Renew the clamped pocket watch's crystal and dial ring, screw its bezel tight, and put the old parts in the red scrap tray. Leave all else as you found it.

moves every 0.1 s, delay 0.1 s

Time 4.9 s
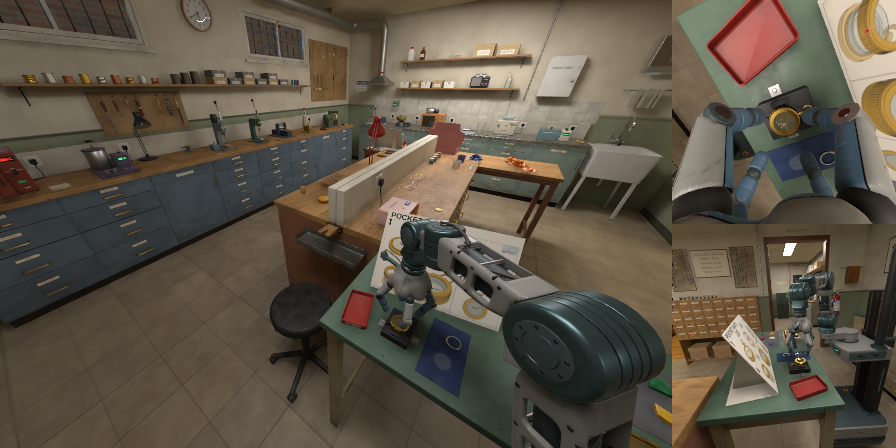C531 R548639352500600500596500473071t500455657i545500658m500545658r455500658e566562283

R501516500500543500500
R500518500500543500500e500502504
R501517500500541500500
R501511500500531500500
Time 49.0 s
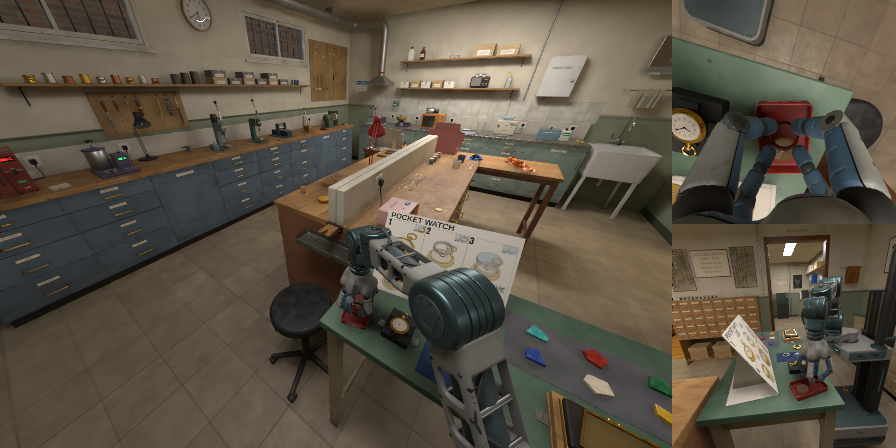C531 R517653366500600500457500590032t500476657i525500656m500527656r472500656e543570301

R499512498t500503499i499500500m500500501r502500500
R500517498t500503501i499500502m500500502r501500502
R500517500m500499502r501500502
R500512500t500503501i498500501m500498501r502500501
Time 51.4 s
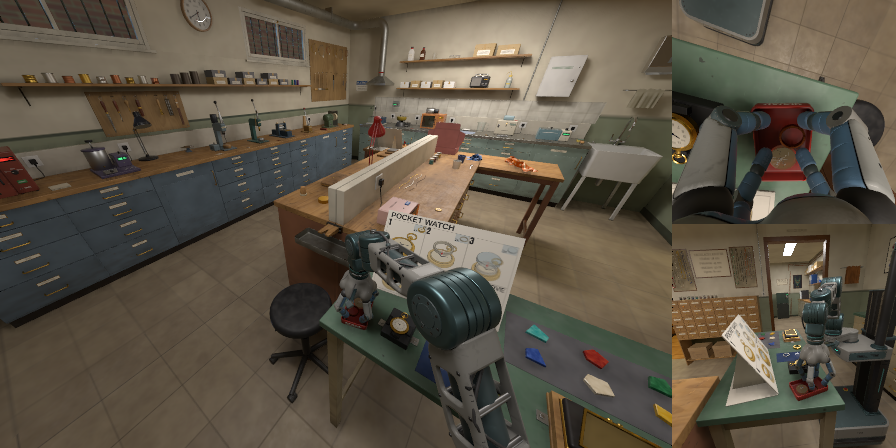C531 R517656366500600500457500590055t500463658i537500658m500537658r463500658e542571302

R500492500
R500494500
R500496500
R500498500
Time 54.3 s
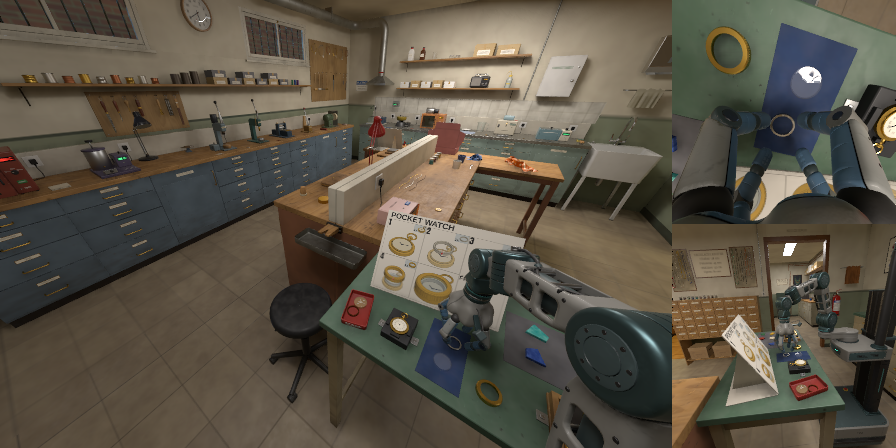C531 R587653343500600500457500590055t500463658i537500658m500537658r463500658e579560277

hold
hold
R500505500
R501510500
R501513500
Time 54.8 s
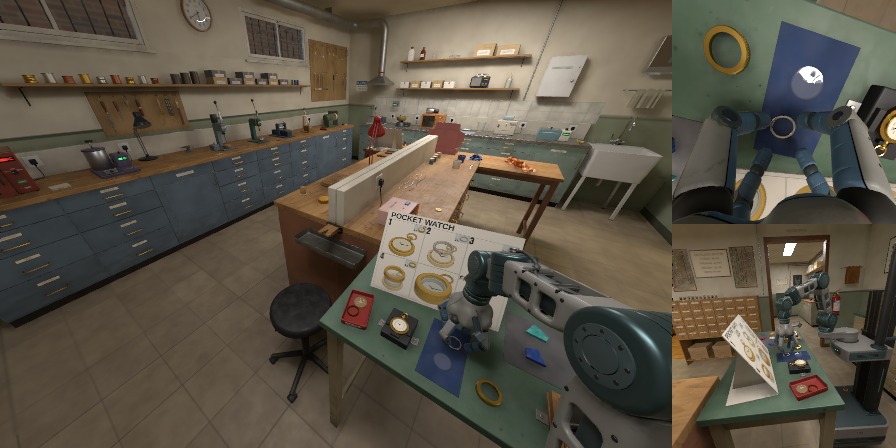C531 R587655343500600500457500590055t500463658i537500658m500537658r463500658e579560277

R501514500
R500512500
R500508500
R500504500
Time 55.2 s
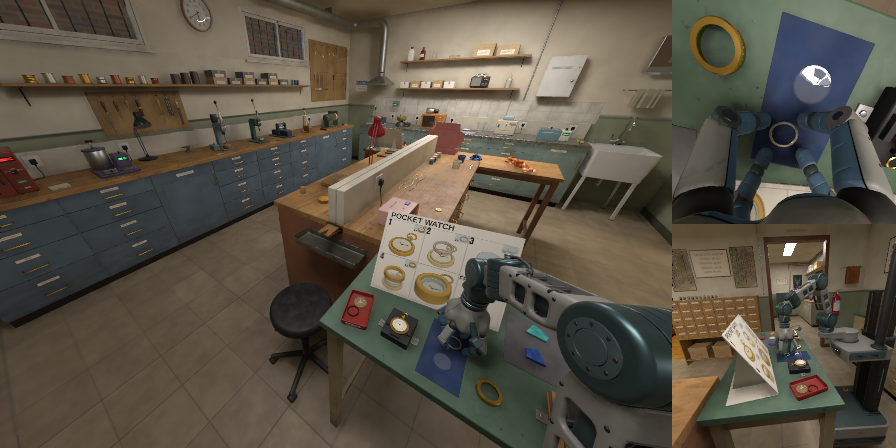C531 R587660343500600500457500590055t500463658i537500658m500537658r463500658e580561280

hold
hold
Rt500506500i494500500m500494500r505500500
hold
Rt500506500i494500500m500494500r505500500
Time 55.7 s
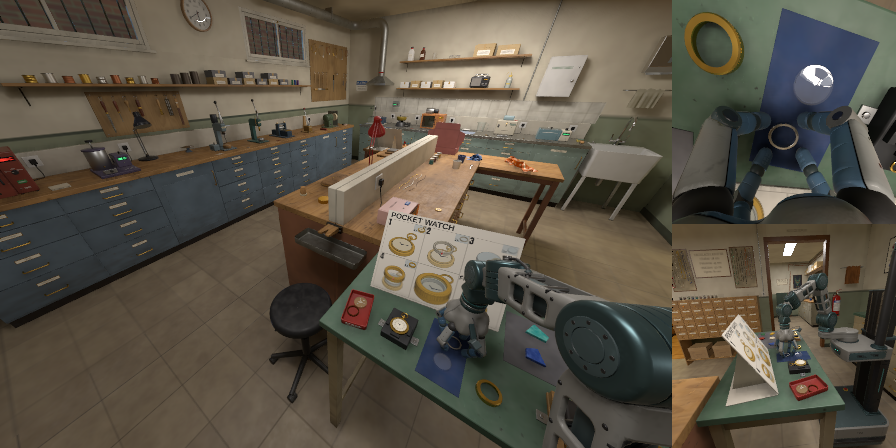C531 R587661343500600500457500590053t500464658i536500658m500536658r464500658e580562280

Rt500506500i494500500m500494500r505500500
Rt500506500i494500500m500494500r505500500
Rt500506500i494500500m500494500r505500500
Rt500503500i494500500m500497500r505500500
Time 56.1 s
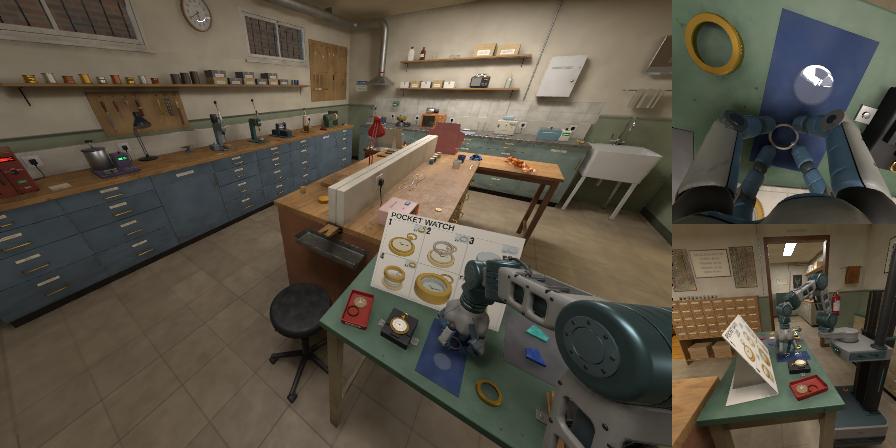C531 R587661343500600500457500590037t500472658i528500658m500528658r471500658e580562280

Rt500500499i499500500m500500499r502500500
Rt500506498i493500497m500492497r506500498
Rt500507497i491500496m500490496r508500496
hold
hold
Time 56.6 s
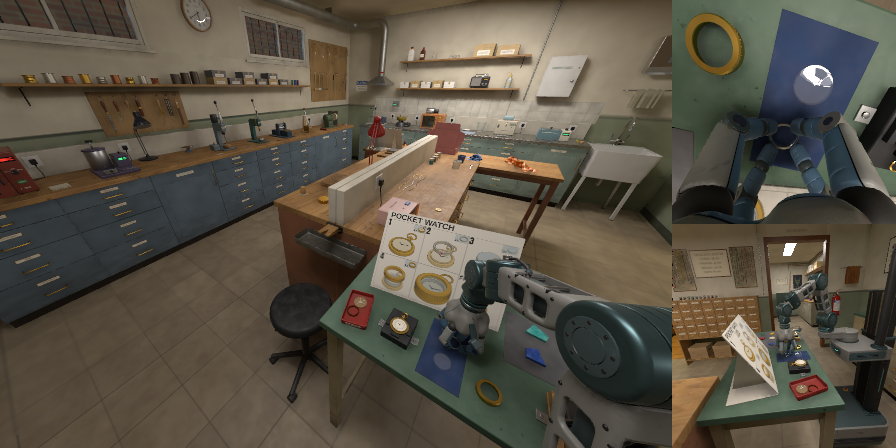C531 R587661343500600500457500590028t500476657i523500657m500524657r475500657e580562280

Rt500503499i495500498m500495498r505500499
Rt500502499i496500498m500495498r504500499
Rt500503499i495500498m500494498r505500498
R500502500t500504499i493500497m500493497r506500497
R500500500i492500496m500491496r508500496
R500498500t500505498i491500496m500490496r509500496
R500493500t500506497i490500495m500489495r510500496
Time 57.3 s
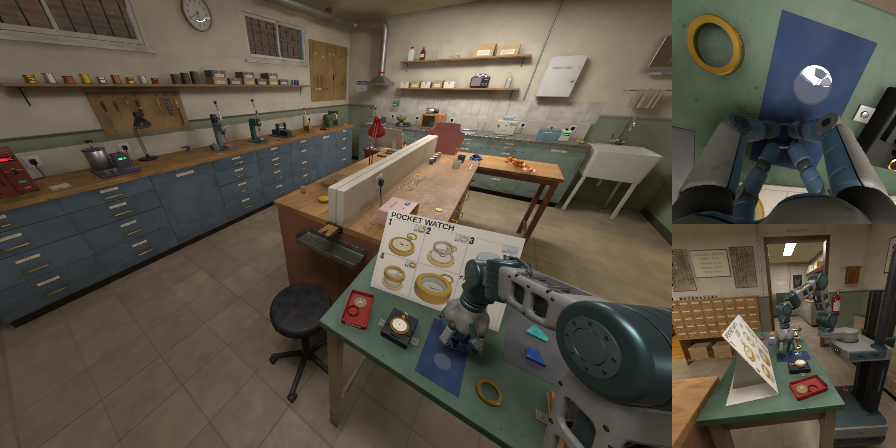C531 R587661343500600500457500590022t500479656i520500655m500520655r479500655e580561280

R500488500t500507497i489500495m500488495r511500495
R499479500m500488494
R496471501
R483468504
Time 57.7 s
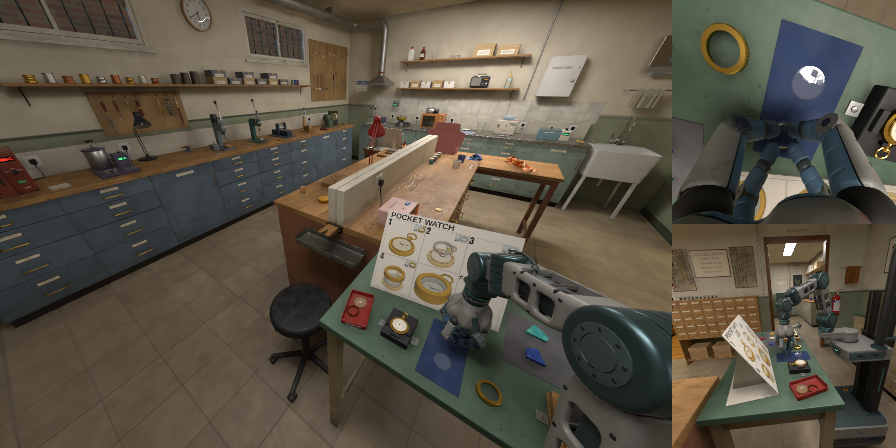C531 R587654343500600500457500590022t500479656i520500655m500520656r479500655e579561277

R468472507
R455483511
R449494512
R448500512
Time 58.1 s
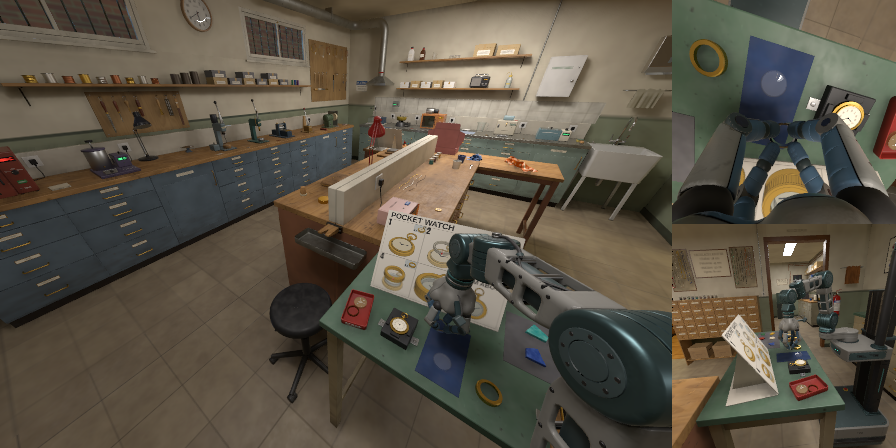C531 R572644346500600500457500590022t500479656i520500656m500520656r479500655e574559276

R450501512
R458503510
R468506508
R481509504
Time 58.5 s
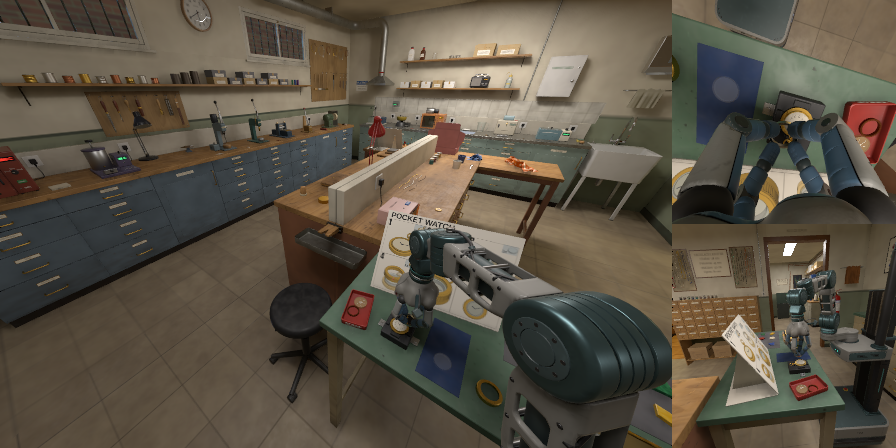C531 R552645351500600500457500590022t500479656i520500656m500520656r479500655e565560282

R492510502
R498506500
hold
hold
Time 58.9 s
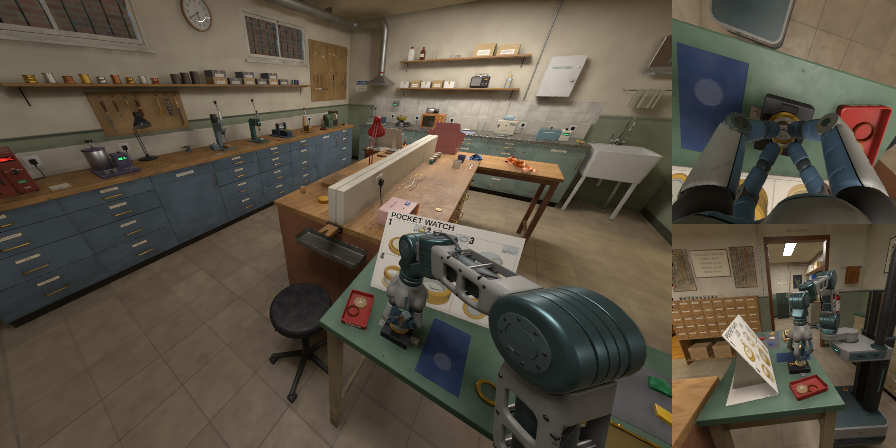C531 R548648352500600500457500590022t500479656i520500656m500520656r479500655e562561284

R501500500
R501501500
R501503500
R500505500
R500506500
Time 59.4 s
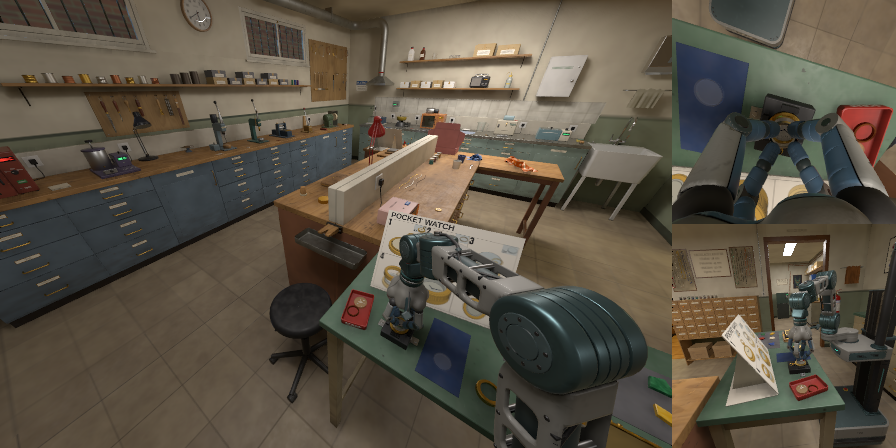C531 R549648352500600500457500590022t500479656i520500656m500520656r479500655e562561284

R501506500500499500500
R501505500500495500500
R500504500501491500500
R500504500501489500500
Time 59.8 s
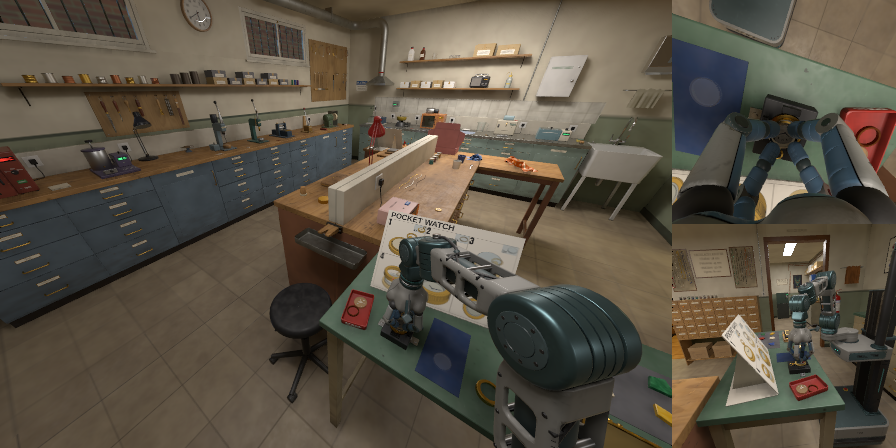C531 R549651352500600500454500589022t500479656i520500656m500520656r479500655e562561285

R500504500500492500500
R501504500499507500500
R501503500500521500500
R501503499500517500500
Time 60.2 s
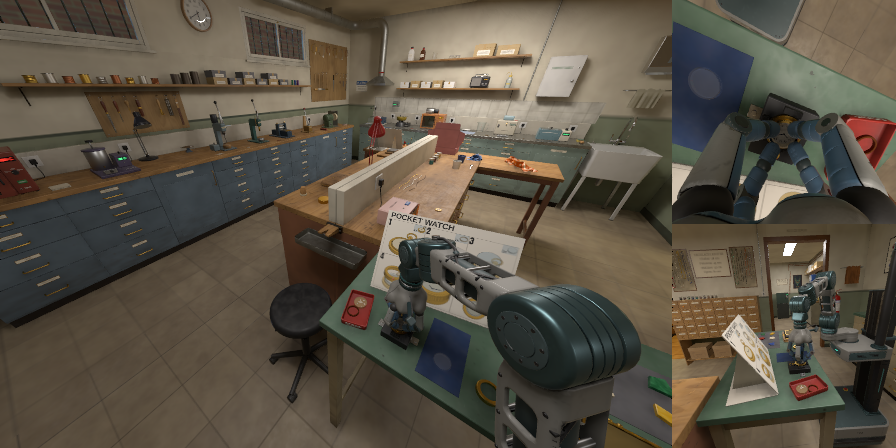C531 R548652352500600500449500586022t500480656i520500656m500520656r479500655e562562286

R501503499500507500500
hold
hold
R500502500t500505497i491500495m500490495r509500496
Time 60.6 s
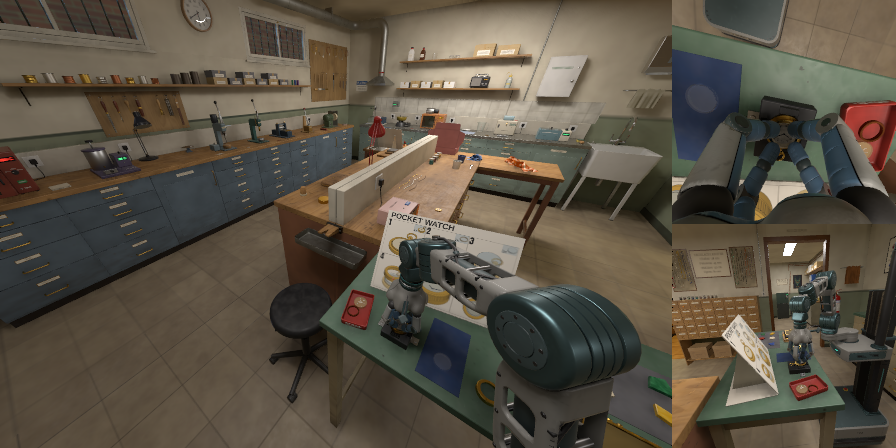C531 R549652352500600501463499593022t500480656i520500656m500520656r479500655e562561285

R500501500t500497500i501500499m500500499r500500499
Rt500488501i512500501m500511501r489500501
Rt500485502i516500502m500515502r486500502
Rt500487502m500516502r487500502
Rt500495501m500509501
Rm500503501r497500501
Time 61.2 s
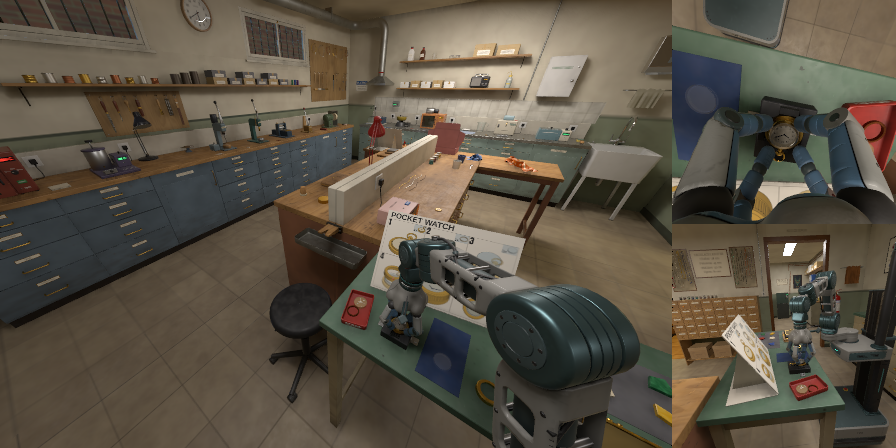C531 R549652352500600500463500593048t500466657i533500657m500533657r467500657e562561285

hold
Rm500499500
hold
R501499500
R501496500
R501491499t500496500i504500500m500504500r496500500
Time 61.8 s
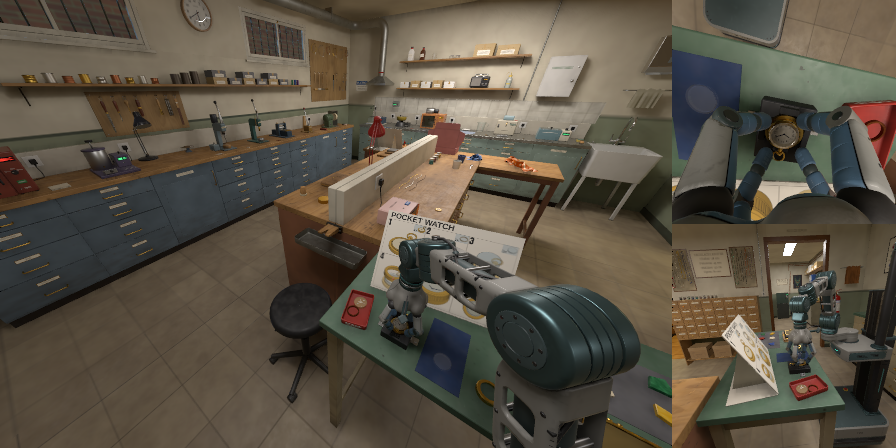C531 R549652352500600500463500593052t500464658i536500657m500536658r464500658e562561285

R504485495
R509482491
R519486483
R527492475
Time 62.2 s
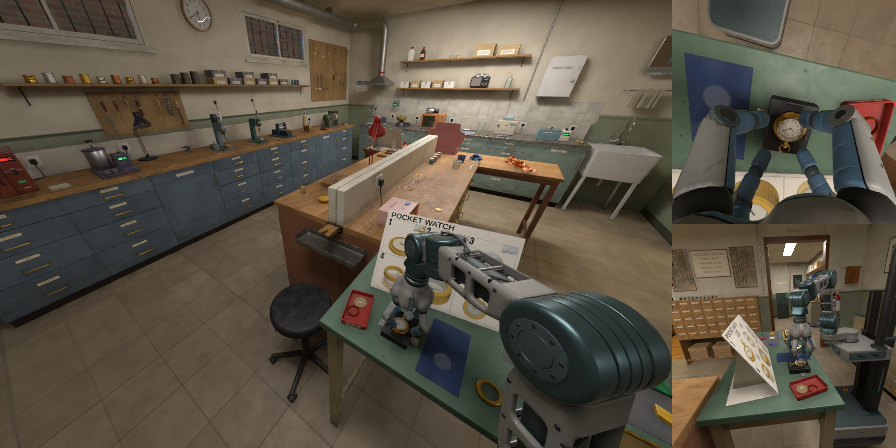C531 R552645349500600501463499593060t500461658i539500657m500539658r461500658e563560281

R534496470
R536499468
R533505469
R529510473
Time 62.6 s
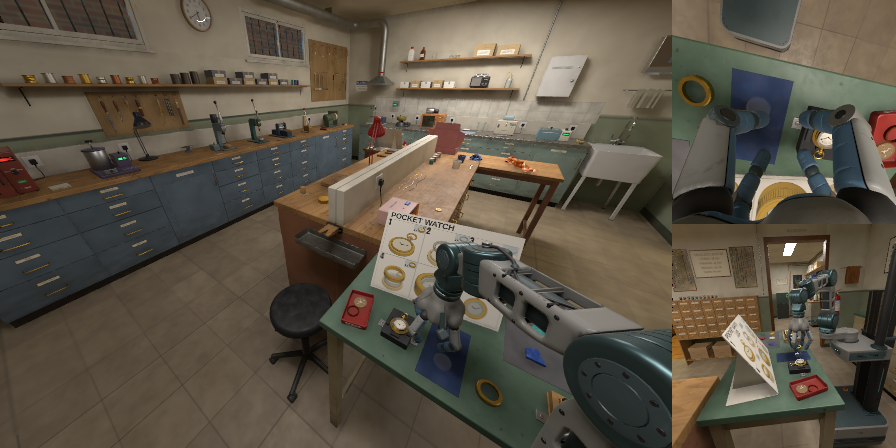C531 R566644336500600501463499593060t500460658i540500657m500540658r460500658e570557269

R520517483
R510521491
R503518497
R501511499
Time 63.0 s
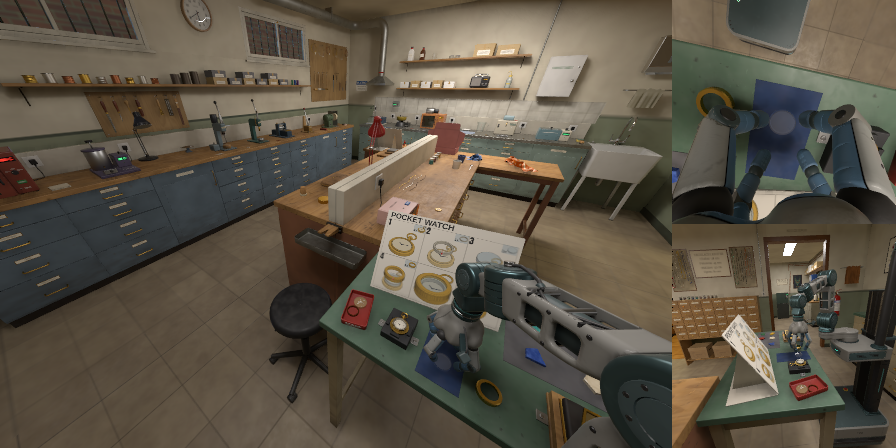C531 R573652329500600500463499593060t500460658i540500657m500540658r460500658e575557263

R500505500
hold
R500500500
hold
R500501500
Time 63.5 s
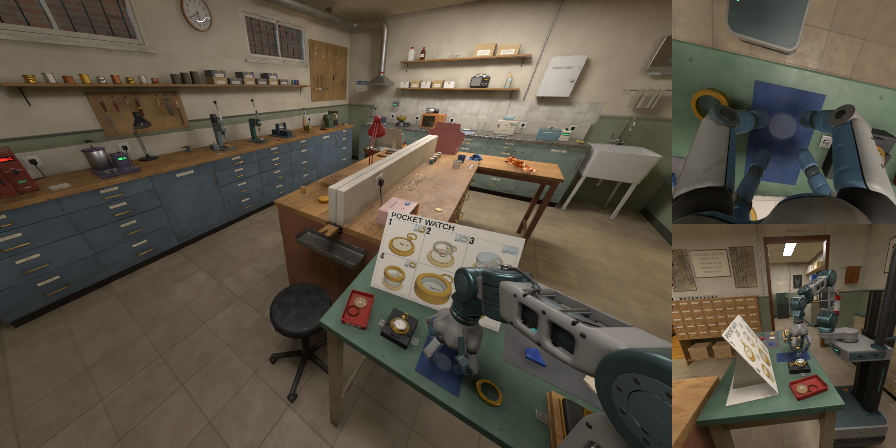C531 R573654330500600500463500593060t500460658i540500657m500540658r460500658e575557264

R500504500
R501509500
R501513499
R500514499
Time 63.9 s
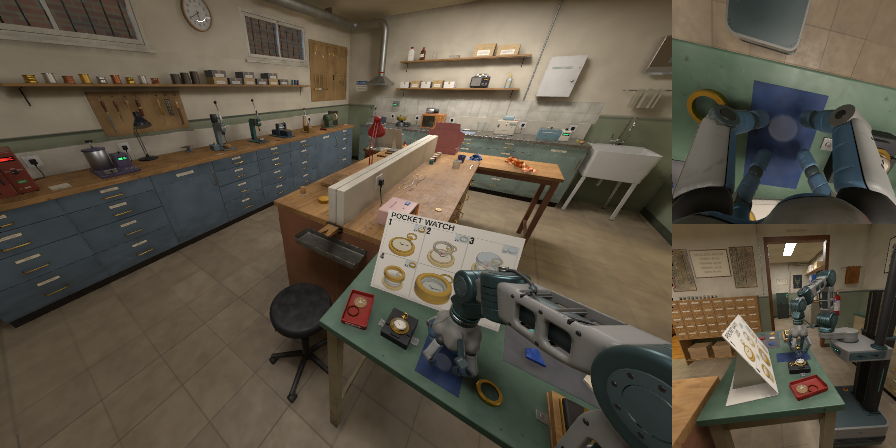C531 R574657329500600500463500593060t500460658i540500657m500540658r460500658e575557265

R500511500
R500508500
hold
hold
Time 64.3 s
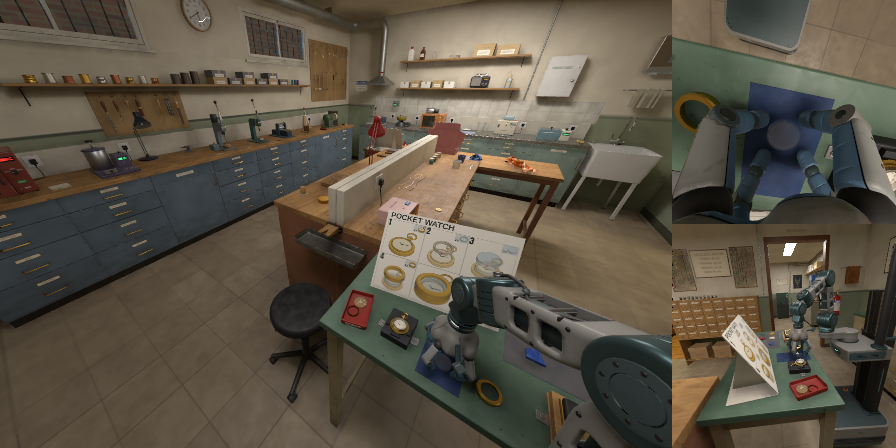C531 R574661329500600500463500593060t500460658i540500657m500540658r460500658e575558268

hold
Rt500505500i496500500m500495500r506500500
hold
Rt500505500i496500500m500495500
Rt500505500i496500500m500495500r506500500
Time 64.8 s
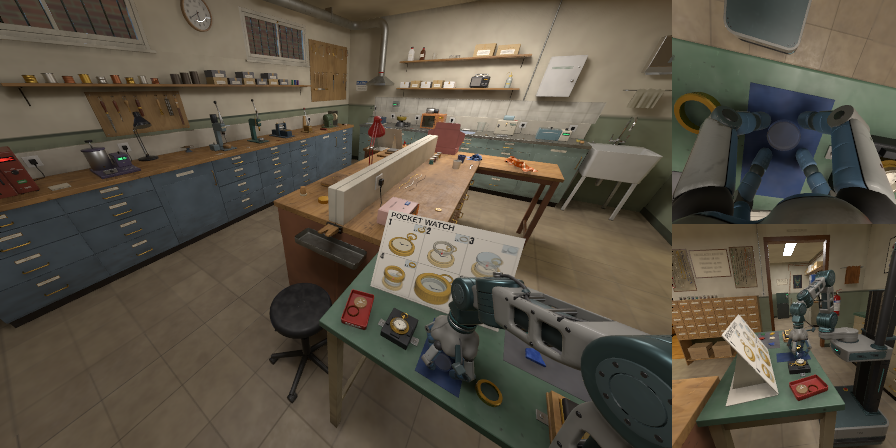C531 R574661329500600500463500593053t500464658i537500657m500536658r464500658e575558268

Rt500505500i496500500m500495500r505500500
Rt500505500i496500500m500495500r506500500
Rt500505500i496500500m500495500r506500500
Rt500501500i496500500m500498500r502500500
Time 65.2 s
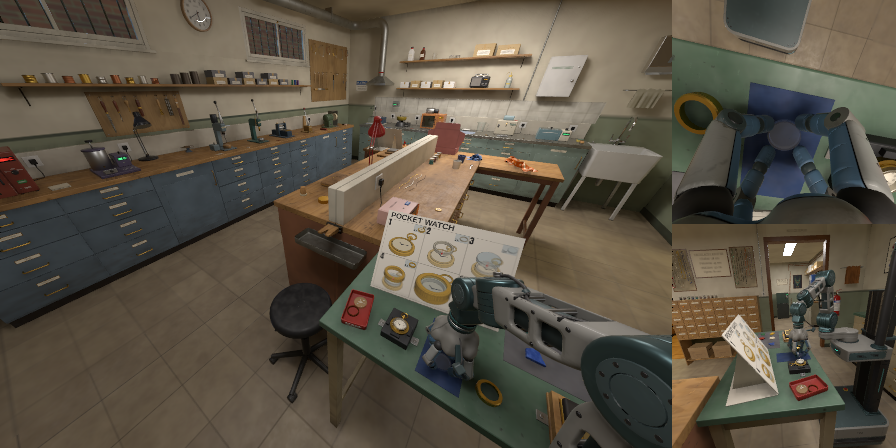C531 R574661329500600500463500593042t500470658i533500657m500531658r470500658e575558268

Ri496500501m500500499r500500499
Rt500502499i499500500m500497499r503500499
Rt500507498i494500498m500490497r510500497
Ri493500497r511500497
Rt500506498
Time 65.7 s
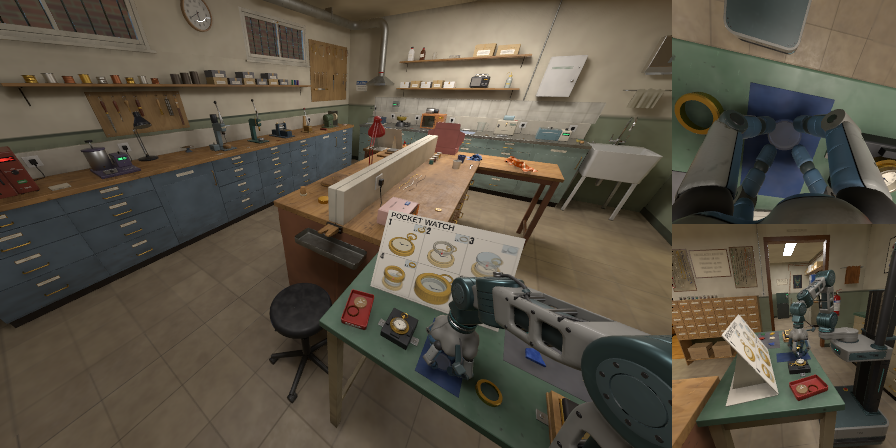C531 R574661329500600500463499593037t500472657i530500658m500528657r473500658e575558268

Rr508500497
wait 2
Ri495500498
R500501500t500504499i494500498m500493498r507500498
R500502500499500500500t500504499i495500498m500494498r507500498
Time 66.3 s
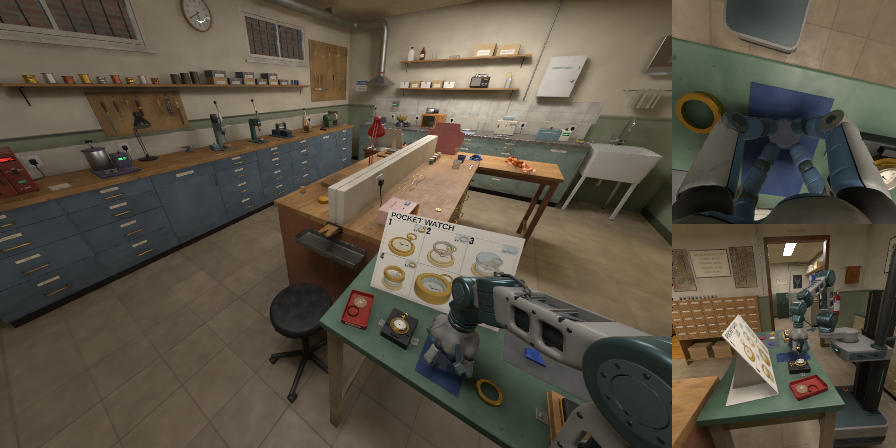C531 R574660330500600501463499593029t500476656i525500656m500524656r478500656e575558268

Rt500504499i494500498m500492497r508500497
Rt500504498i493500497m500491496r509500496
Rt500505498i492500497m500490496r510500496
Rt500506497i491500496m500489495r511500495
Rt500507497i489500495m500488494r512500494
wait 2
R500500500
R500498500
